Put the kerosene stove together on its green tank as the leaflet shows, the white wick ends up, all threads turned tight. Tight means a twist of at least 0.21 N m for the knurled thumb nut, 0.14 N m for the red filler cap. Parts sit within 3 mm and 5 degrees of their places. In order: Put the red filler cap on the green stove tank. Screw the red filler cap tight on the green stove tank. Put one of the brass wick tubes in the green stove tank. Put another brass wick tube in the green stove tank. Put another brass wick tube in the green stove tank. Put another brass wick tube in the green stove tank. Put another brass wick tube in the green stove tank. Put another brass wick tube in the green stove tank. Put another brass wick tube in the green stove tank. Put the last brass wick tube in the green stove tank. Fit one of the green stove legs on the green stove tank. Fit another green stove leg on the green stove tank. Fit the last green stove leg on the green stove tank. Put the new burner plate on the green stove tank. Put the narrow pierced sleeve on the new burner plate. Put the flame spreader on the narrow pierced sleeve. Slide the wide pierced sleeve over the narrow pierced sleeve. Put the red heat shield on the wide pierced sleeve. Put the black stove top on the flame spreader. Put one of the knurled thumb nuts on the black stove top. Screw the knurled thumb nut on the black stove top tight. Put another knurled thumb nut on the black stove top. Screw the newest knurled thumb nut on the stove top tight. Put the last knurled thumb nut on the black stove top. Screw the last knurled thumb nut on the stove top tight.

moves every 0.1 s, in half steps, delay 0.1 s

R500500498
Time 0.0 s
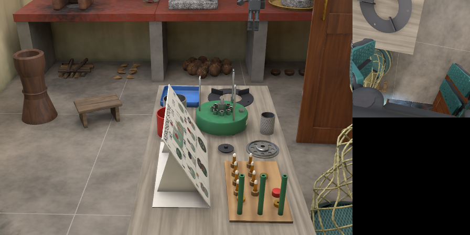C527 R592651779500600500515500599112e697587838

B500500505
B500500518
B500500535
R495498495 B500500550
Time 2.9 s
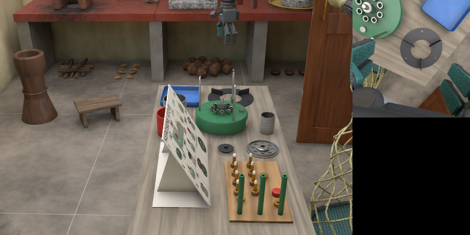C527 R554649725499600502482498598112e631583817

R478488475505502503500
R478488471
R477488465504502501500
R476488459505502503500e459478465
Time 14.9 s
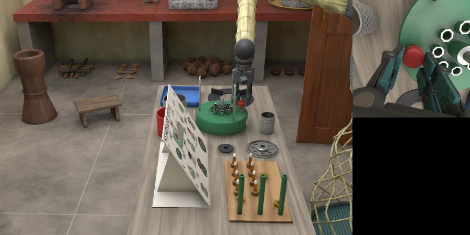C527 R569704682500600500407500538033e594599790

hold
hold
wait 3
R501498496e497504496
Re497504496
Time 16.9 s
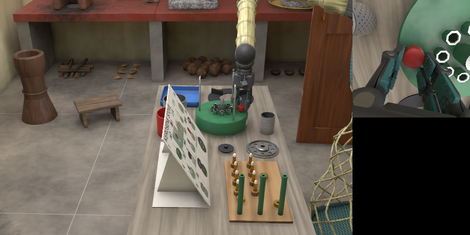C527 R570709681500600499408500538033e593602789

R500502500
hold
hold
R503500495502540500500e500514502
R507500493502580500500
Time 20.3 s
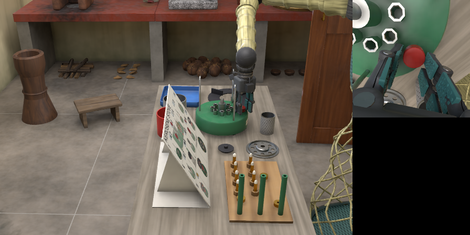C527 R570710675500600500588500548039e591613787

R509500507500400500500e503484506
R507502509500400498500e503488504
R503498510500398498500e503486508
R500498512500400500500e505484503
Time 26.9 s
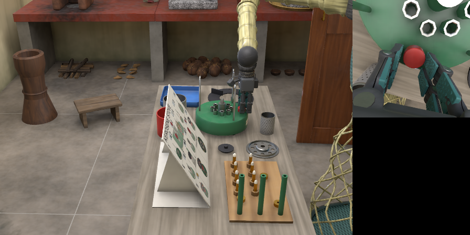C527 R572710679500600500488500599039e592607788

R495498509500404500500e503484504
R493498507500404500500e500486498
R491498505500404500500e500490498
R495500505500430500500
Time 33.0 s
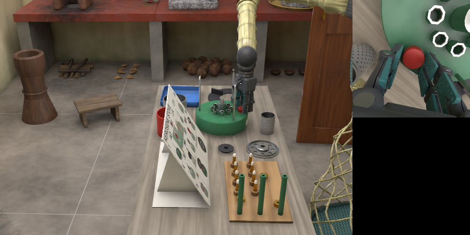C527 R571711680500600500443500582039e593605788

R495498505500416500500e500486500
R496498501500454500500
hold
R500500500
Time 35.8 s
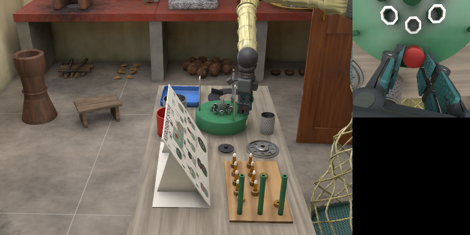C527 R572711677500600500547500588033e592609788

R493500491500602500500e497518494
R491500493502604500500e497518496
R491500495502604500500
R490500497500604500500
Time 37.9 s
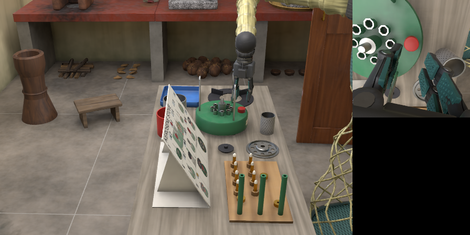C527 R569691674500600499594500467041e593606789

R528426440502506498500e465468454
R531460419500506500500e453480436
R533494406500508500500e442494417
R527522403500508500500e440508407
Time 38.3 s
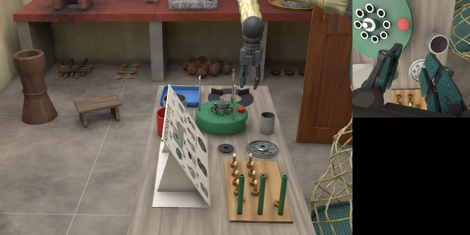C527 R574675662500600500593500464041e586600780

R519538402500508500509e442516405
R509548404500510498500e447530398
R496546404500510500500e452528402
R489552405500508500500
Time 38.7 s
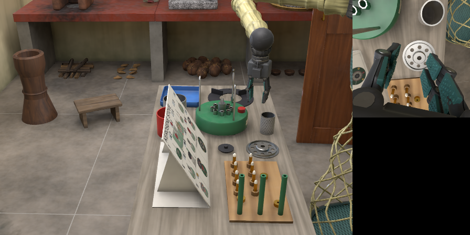C527 R578682641500600500590500457050e574603759

R477548406498508502500
R465552412498508502500
R456548415498508500500
R446546421498510500500e483538424
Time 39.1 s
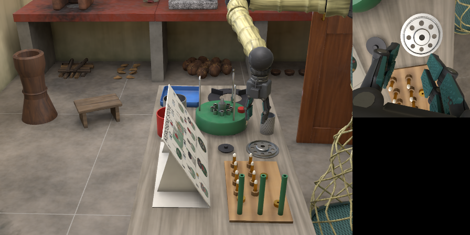C527 R574693620500600501588500452050e566609737

R441542426498508502500e488538427
R440538434498506502500
R444532445498506502500
R456526462498506502500
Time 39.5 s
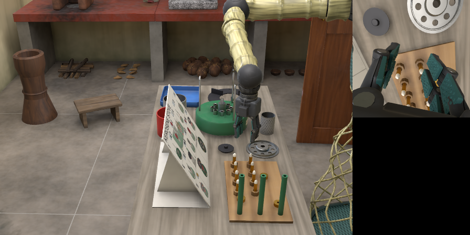C527 R562702604501600501584500446050e563616720

R466516475
R480510487
R489506493
hold
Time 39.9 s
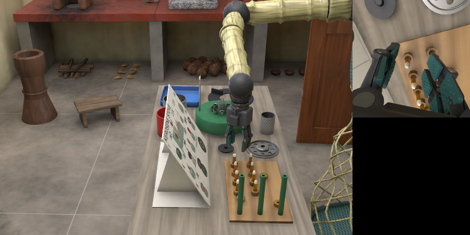C527 R555706597501600500583500444050e562619713

hold
hold
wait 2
R498498500
hold
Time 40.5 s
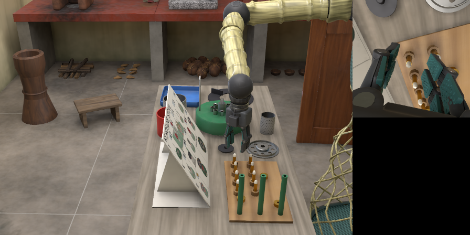C527 R554707597500600500583500444050e562619713

hold
hold
R502512500500502500480
R502526502
R502538502
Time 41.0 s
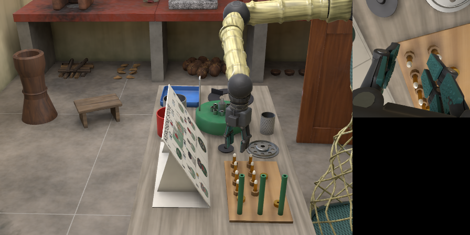C527 R554707597500600500583500444045e562619713

R502544500
R502540500
R502530500e502520498
R502518500e502516500
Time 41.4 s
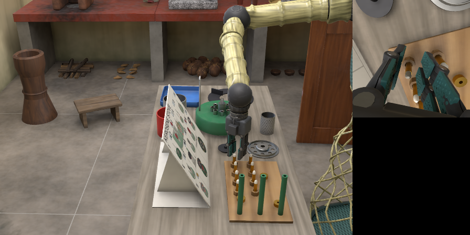C527 R554716597500600500583500444030e563624712

R500510500
hold
hold
R502500498500500500470
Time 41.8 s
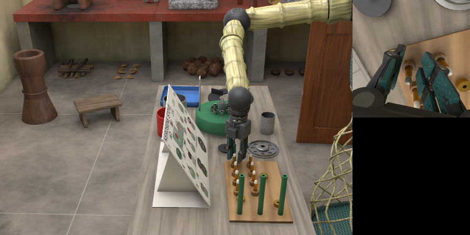C527 R554719597500600500583500444030e563626712

hold
hold
hold
hold
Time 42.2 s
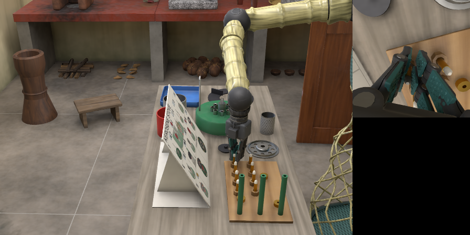C527 R554719597500600500583500444011e563626712

hold
R500482500
R501460504
R500432516500504500500
R503414534500512500500
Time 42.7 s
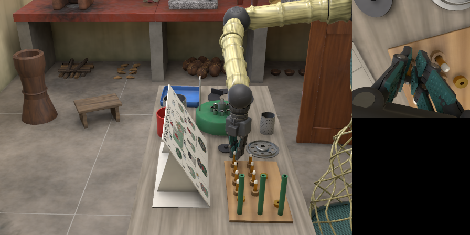C527 R554715597500600500583500443011e563623713

R504410554500518500500e505456562
R506414568502522498500
R505420578502526498500
R506428582502528498500
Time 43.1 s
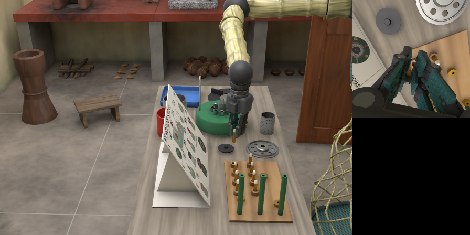C527 R555696608500600500575500434011e563613726

R506428584500528498500
R506428588502528498500e526466587
R507430590502530500500
R507432590502530498500
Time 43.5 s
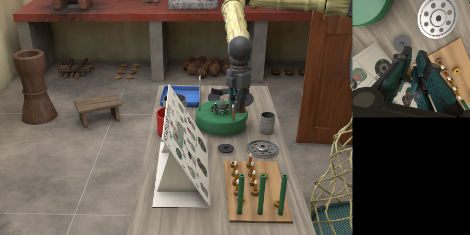C527 R556680626500600499560500420011e568604745

R505432590502530498500
R507436590502530498500e545470589
R507438592502530500500e549478586
R505444590502530500500e550480580
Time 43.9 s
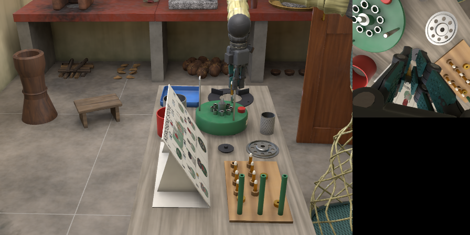C527 R557666646500600499540500408011e577596765

R506472584502530498500e549490576
R507508576502526498500e543508563
R505552562502520500500e536526553
R502586546500516500500e526538539
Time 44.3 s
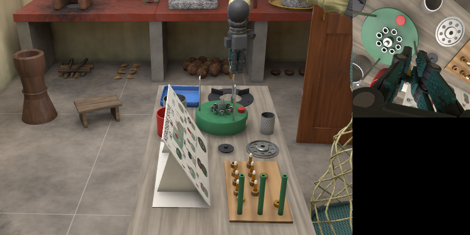C527 R559660665500600500520500402011e588595781

R502606530500510500500e513546522
R501604518500506500500e506544511
R503596510e500540502
R503584504500502502500e495536497
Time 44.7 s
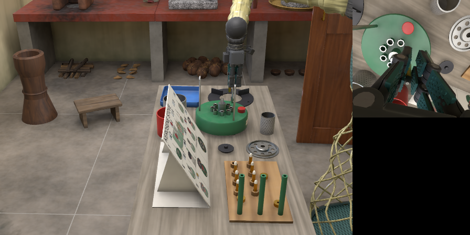C527 R559681672501600500511500401011e591604786

R502560502e497526494
R502544502e497518494
R500526500500500500500e497510496
R502516500
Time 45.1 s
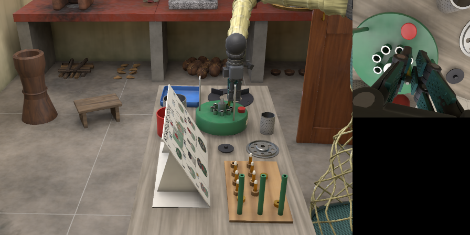C527 R559695673500600500510500401011e590610786

R500506498
hold
hold
hold
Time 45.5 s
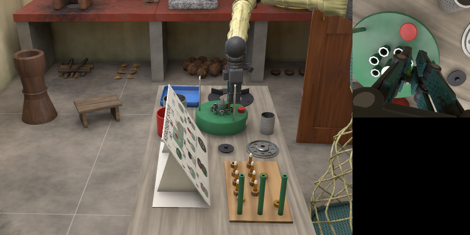C527 R559698673500600500510500401011e590611785

hold
R500500500
R500504500
R500508500
R500508500
R500508500
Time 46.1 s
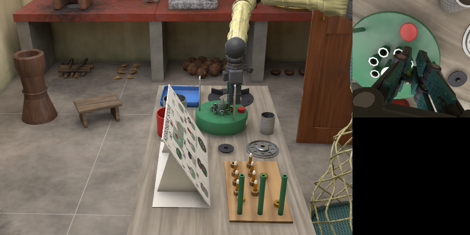C527 R559699673500600500510500401011e590611785

R500510500500500502500
R500510500
R500510500
R500510500
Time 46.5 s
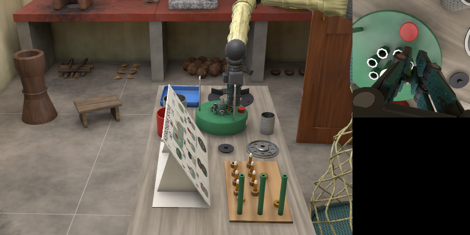C527 R559701673500600500510500401011e590612785

R500510500
R502510500
R502510500
R500510500
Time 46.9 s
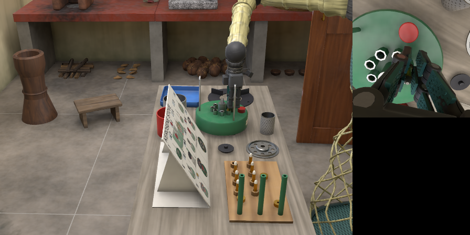C527 R559703673500600500510500401011e590613785

R500510500
R500508500
R502506500
hold
